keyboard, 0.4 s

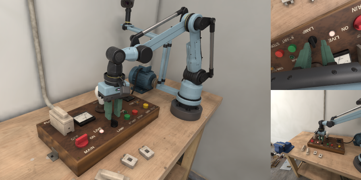R -50 344 519, 0 100 0, -79 0 -62, 27. Camera 1340, 4 42 91, 100 -9 0

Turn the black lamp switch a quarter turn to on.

> d4 f24 w6 q10
